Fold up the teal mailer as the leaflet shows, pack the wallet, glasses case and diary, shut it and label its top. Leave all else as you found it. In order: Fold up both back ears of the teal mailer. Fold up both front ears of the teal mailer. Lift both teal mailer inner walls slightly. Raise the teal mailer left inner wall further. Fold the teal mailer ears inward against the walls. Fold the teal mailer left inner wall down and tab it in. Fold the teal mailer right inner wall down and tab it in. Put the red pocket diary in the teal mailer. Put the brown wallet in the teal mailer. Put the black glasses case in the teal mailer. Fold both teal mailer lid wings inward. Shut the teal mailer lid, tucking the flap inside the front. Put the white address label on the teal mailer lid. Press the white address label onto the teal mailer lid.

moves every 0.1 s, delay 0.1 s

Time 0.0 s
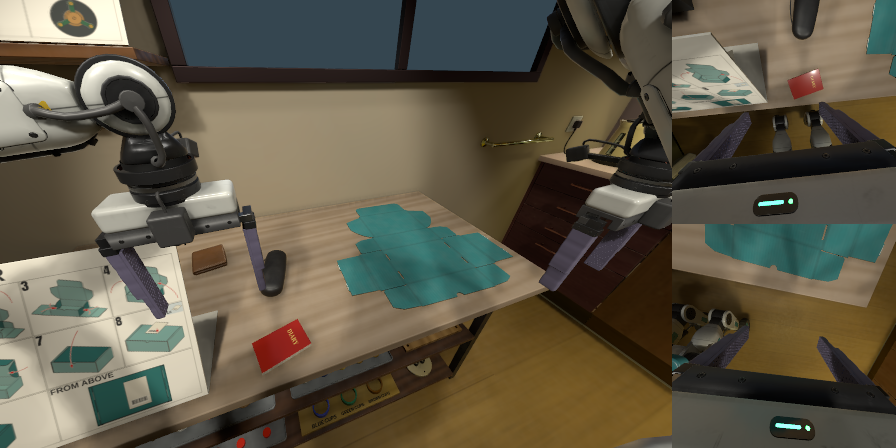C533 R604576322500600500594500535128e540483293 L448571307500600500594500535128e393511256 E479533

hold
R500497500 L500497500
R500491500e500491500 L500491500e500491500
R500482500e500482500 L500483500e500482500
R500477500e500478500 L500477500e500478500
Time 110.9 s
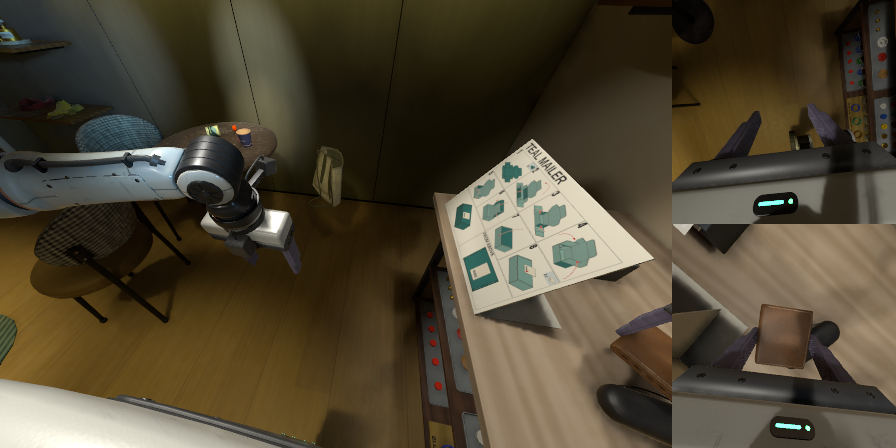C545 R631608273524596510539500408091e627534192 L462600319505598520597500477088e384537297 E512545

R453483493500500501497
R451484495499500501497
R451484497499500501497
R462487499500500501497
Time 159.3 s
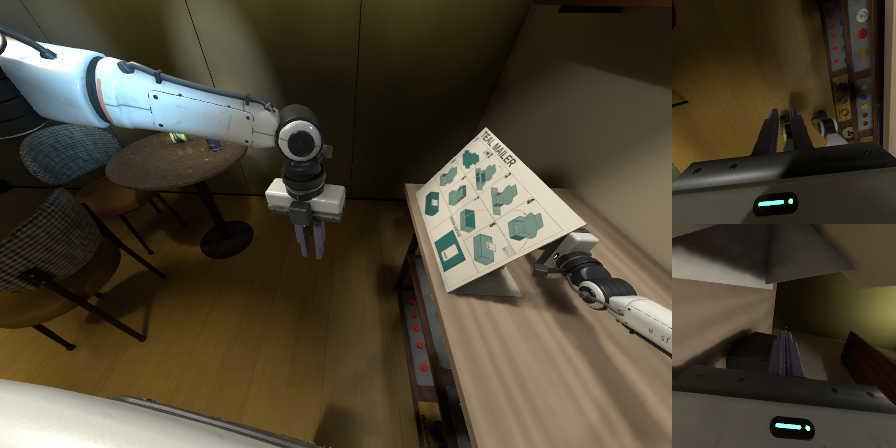C545 R638613368509514599501401514000e616569237 L482600326500600500597500478020e412511307 E512545

R499461480
R498467467499500500500
R496477456
R494482450
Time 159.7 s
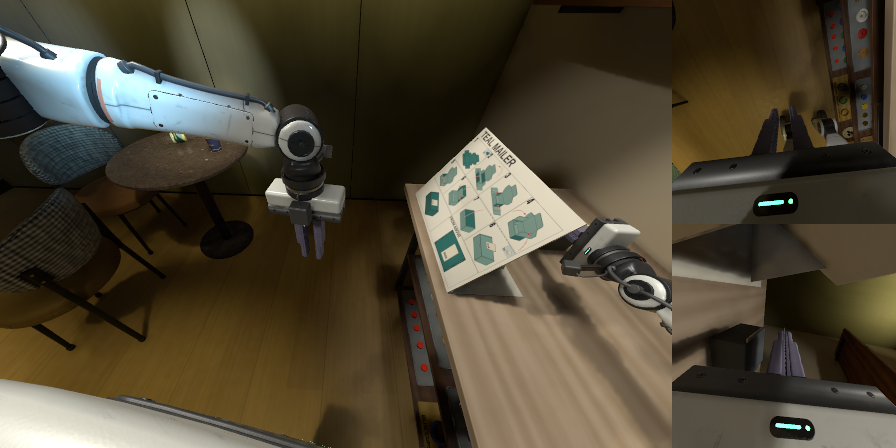C545 R637598357509516598502401516000e622565222 L482600326500600499597499478020e412511307 E512545

R495485453
R496492471
hold
R500501500
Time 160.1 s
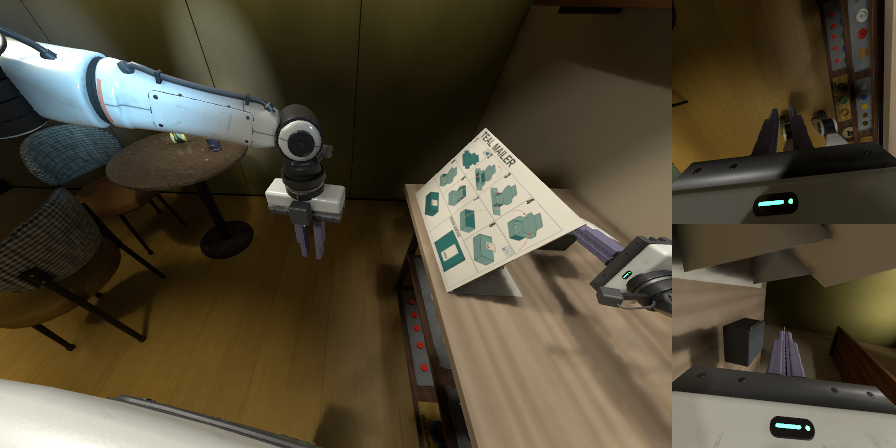C545 R635593341509516598501401516000e627553206 L482600326500600500597499478020e413511307 E512545

hold
B499500499
B494500490
B484500475
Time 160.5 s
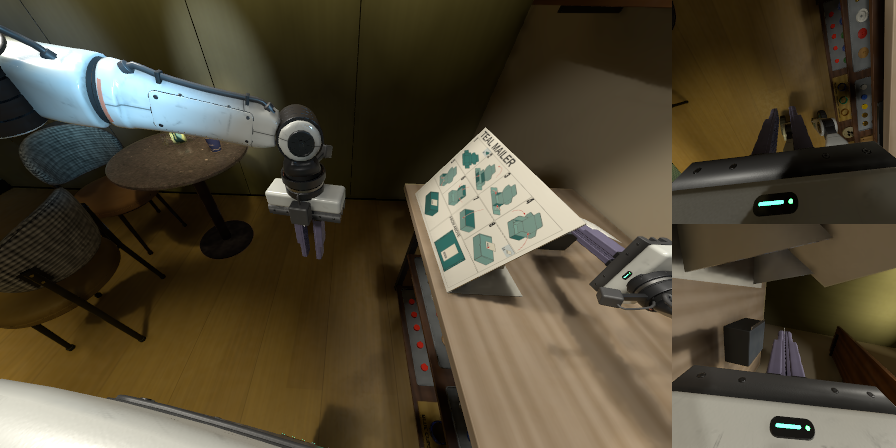C545 R635593341509516598501401516000e627553205 L482600325500600499597499478020e413511307 E512545

R501499498 L501499499 B473501459
R501498496 B465502447
R501499497 B460502439
L500500500 B459502436
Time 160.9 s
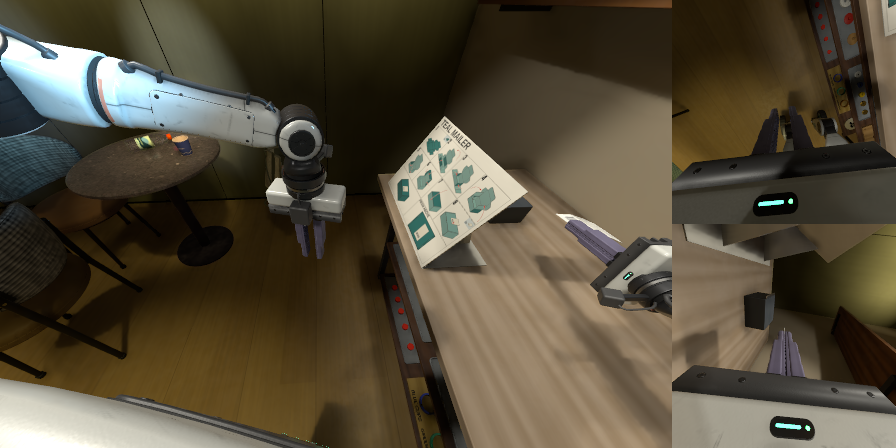C545 R635593341509516598501401516000e627553205 L482600326500600499597500478020e413511307 E512545

B461502439
B467502448
B476502461
R499500502 B486501478
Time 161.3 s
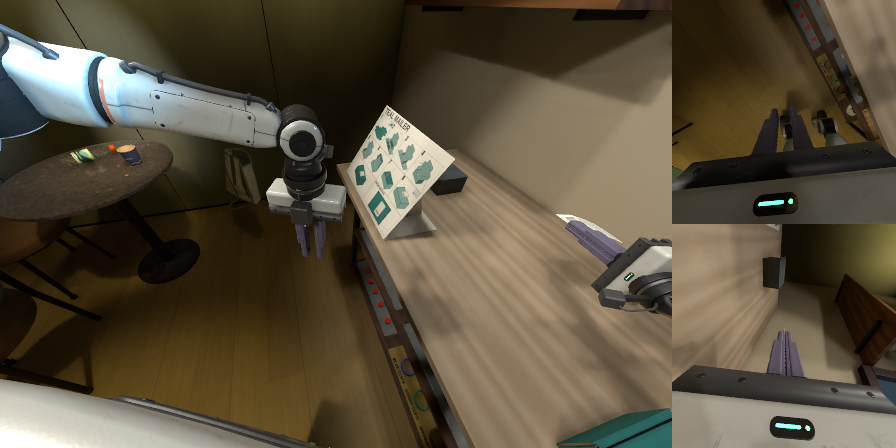C545 R635593341509516598501401516000e627553206 L483599326500600500597500478020e413511308 E512545

R499501503 L499501501 B496500492
R499501503 L499501501 B501500494
B502500486
B501500476
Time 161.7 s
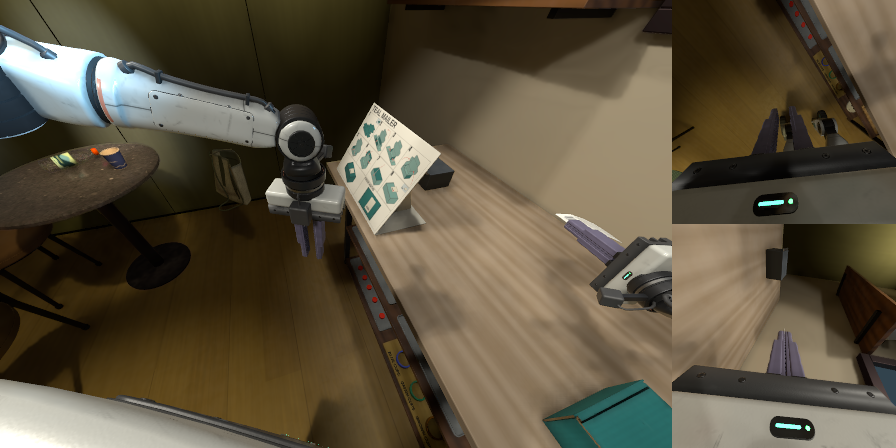C545 R635593341509516598501401516000e627553206 L482600326500600500597500478020e412511306 E512545

R501500499 B501500468
R501500499 L501500500 B502500460
B502499453
R501500500 L501500500 B502499446
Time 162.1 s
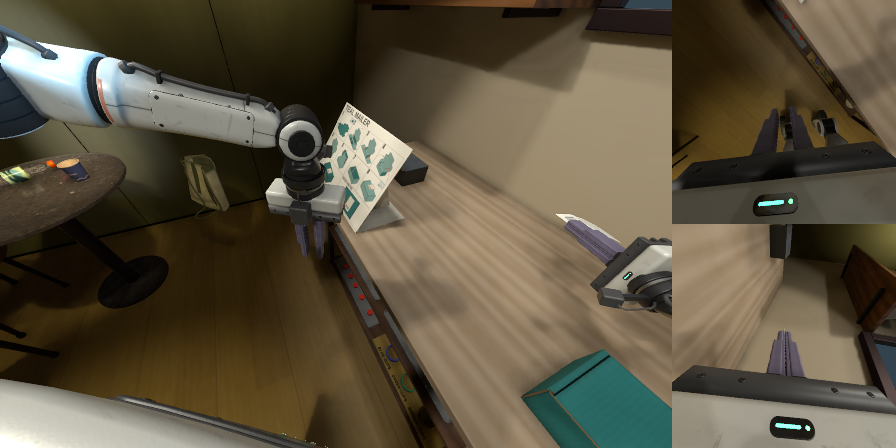C545 R635593341509516598501401516000e627553208 L483600326500600500597500478020e411511306 E512545

R501500499 B502500440
B503500434
R500500500 L500500500 B503500430
B504500426
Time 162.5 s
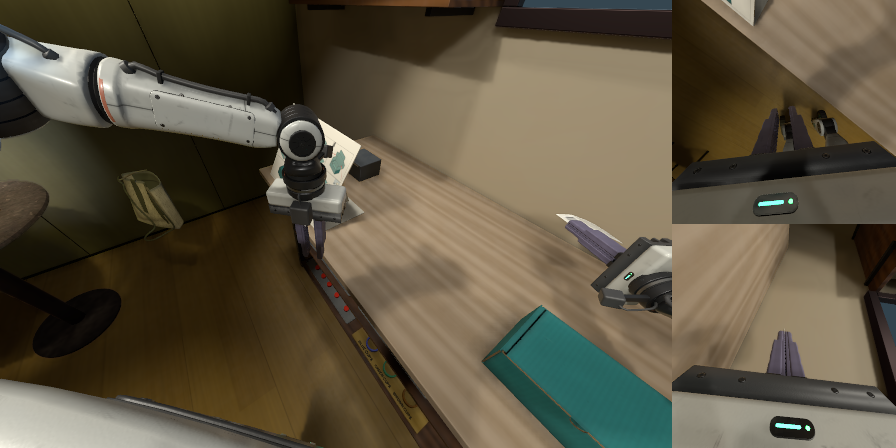C545 R636593341509516598501401516000e627553209 L483600326500600499597500478020e410511305 E512545

B504500424
B504500422
R500500499 B503500421
B503499420
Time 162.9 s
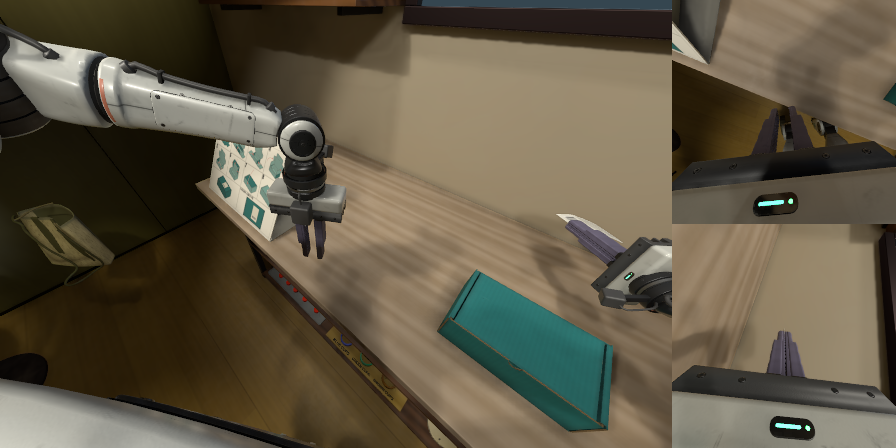C545 R636593341509516598501401516000e627553209 L483600326500600499597500478020e410511305 E512545

B504499421
B504500424
R500500501 B503500427
B503500430
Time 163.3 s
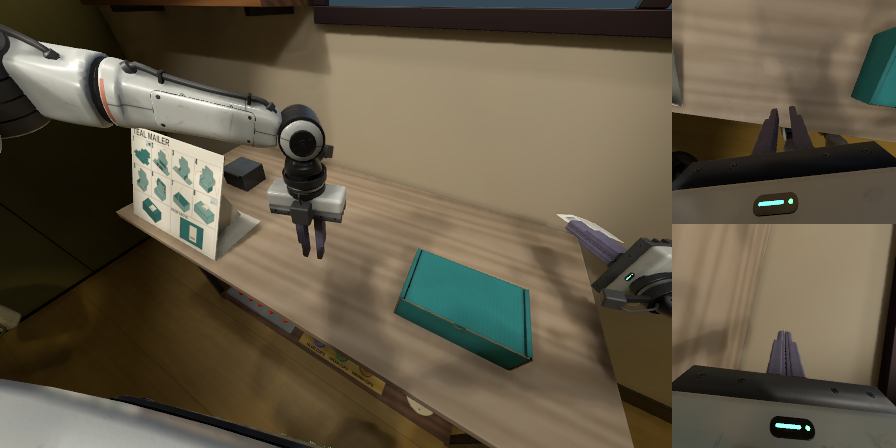C545 R635593340509516598501401516000e627553209 L483600326500600499597500478020e410511305 E512545

B503500435
B503500441
R499500501 B503500447
B502500453
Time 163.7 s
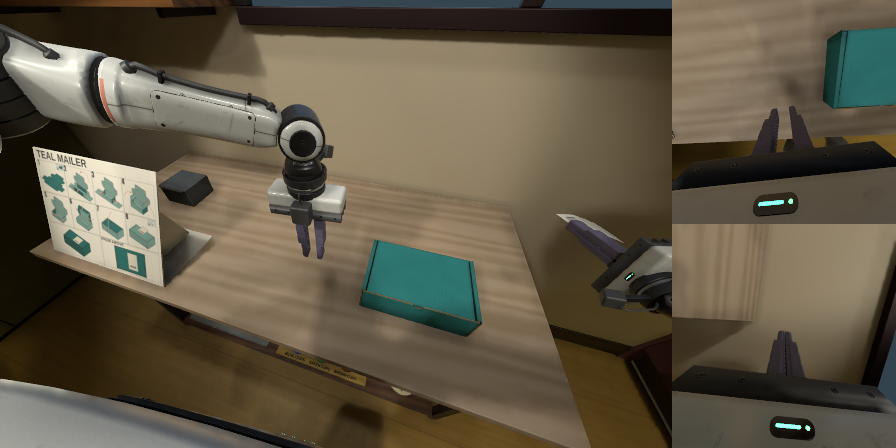C545 R636593340509516598501401516000e627553208 L483600326500600499597500478020e411511306 E512545

B501500461
L499500500 B501500469
R499500501 B501500477
B501500485
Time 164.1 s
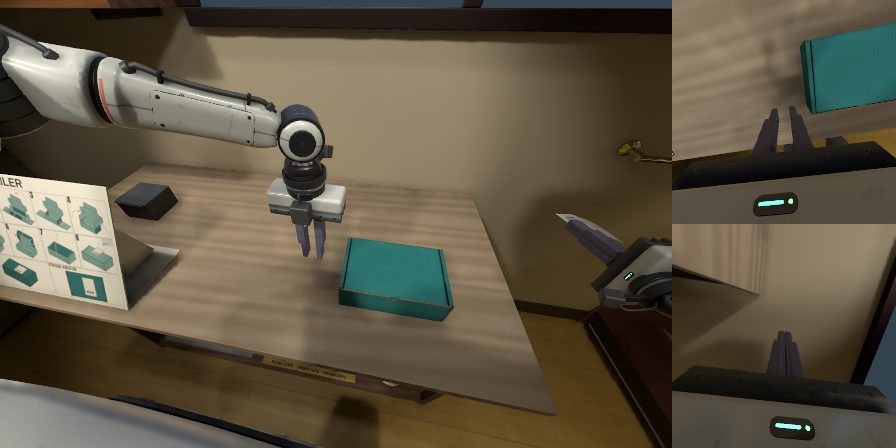C545 R635593341509516598501401516000e627553207 L482600326500600500597500478020e412511307 E512545

R499500501 L499500500
hold
hold
hold
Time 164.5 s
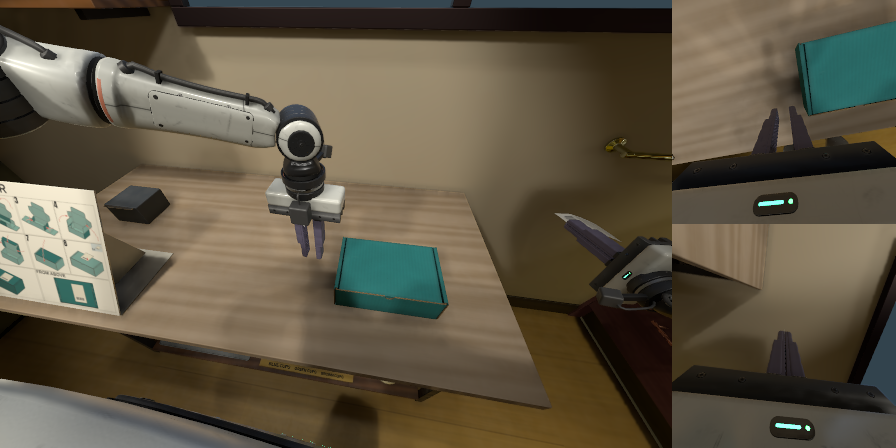C545 R635593341509516598501401516000e627553206 L482600326500600500597500478020e412511307 E512545

hold
R476500495495494500500 L520498504500499500500
R454499490489488500500 L539495508
R457499490490488499500 L538495508500499500500
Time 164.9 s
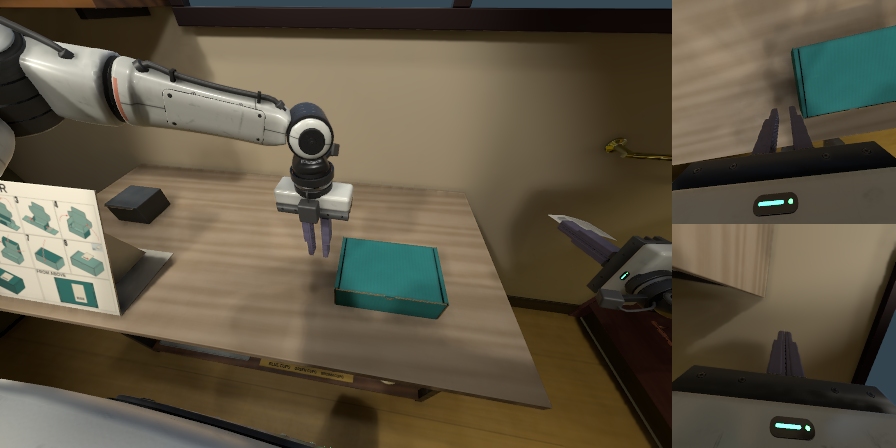C545 R628593340503521598500402521000e627552205 L488599327500600500598499478020e416511308 E512545

R465499493493490499500 L528497506
R469500494494491500500 L524497505501499500500
R469499494495491500500 L526497505e527498501
R460500491496486501500 L535496507500499500500e535499500
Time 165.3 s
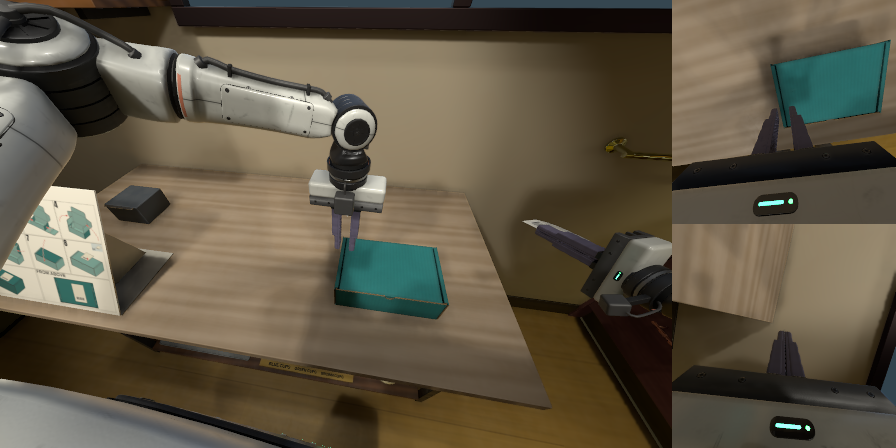C545 R612593336488532594496405532000e628545203 L502597329500600500598500480020e430512311 E512545

R451500489497482502500 L542495510
R451504488498480502500 L541495509500498499500
R457499492501481502500e499511504 L537496508
R458500491503480503500e499511507 L537496508501499500500
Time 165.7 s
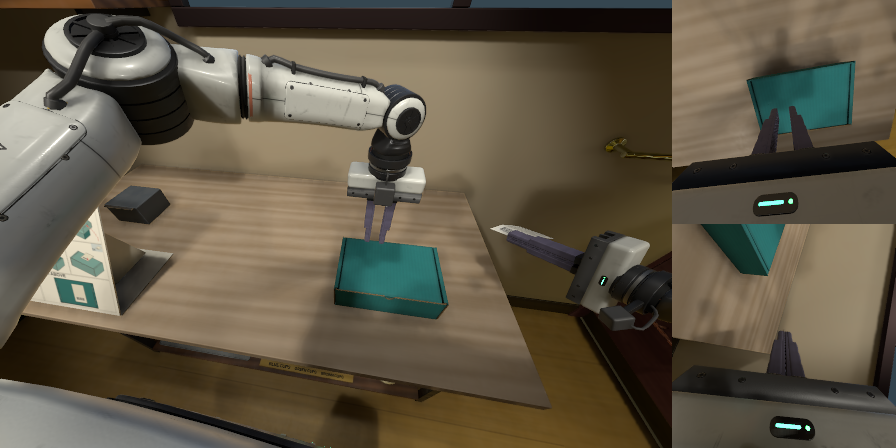C545 R592594332464535586489406533000e628546203 L519595333500600499598500482020e447514310 E512545

R453499489504477504500e498516511 L542495509501499500500
R450501487504476505500 L537496508
R448502486504475505500 L518498505
R448501485505475504500 L504499502
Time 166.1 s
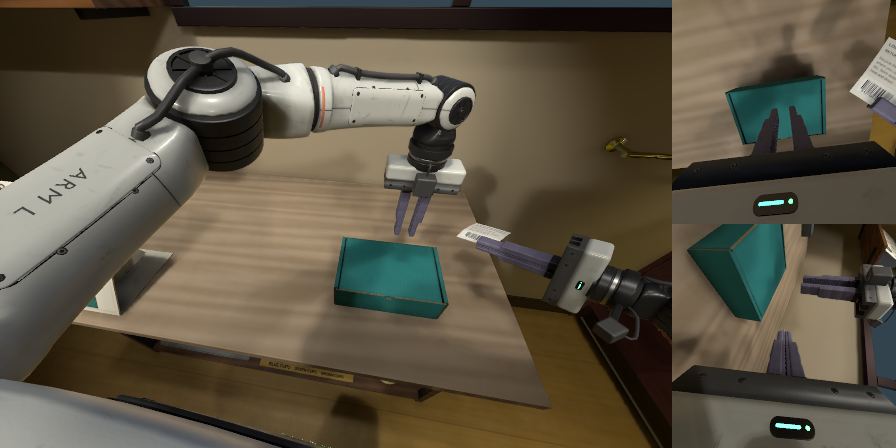C545 R570594327434527570486404523000e627553208 L535593336500600499598500483020e466519305 E512545

R449501484504475504500
R450502484504474504500
R450503484504474504500
R454506485504477504500 L499500501500499500500
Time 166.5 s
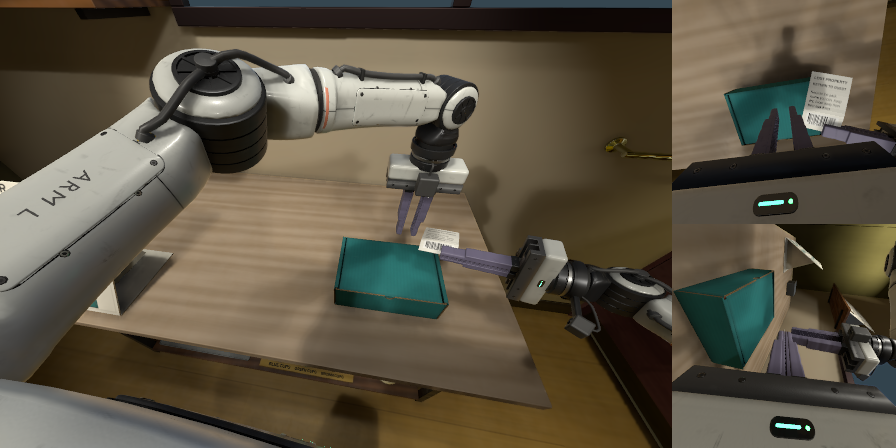C545 R548595321410518541485402510000e623564219 L535593336500600500599500483020e467519305 E512545

R462512488503480504500
R474513492502486502500
R488507497501494501500
hold
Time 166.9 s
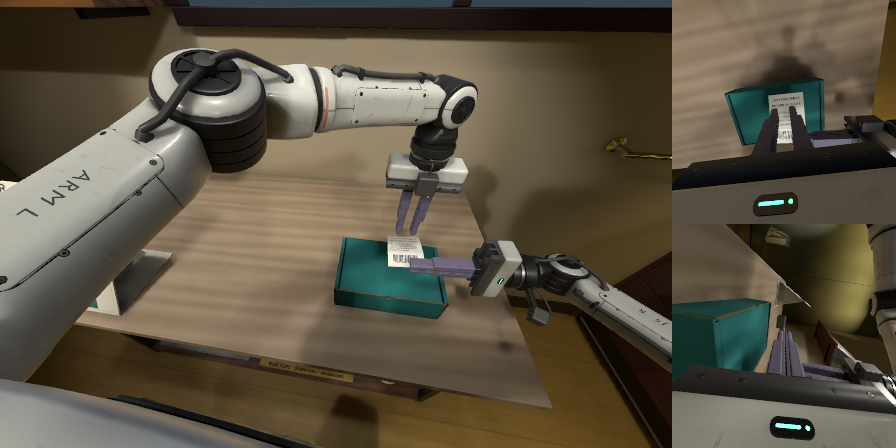C545 R533599316402512517488401502000e615573233 L535593336500600500599500484020e467519305 E512545

R500500500
R500500500
R500506500 L500508500
R499516499 L500523500
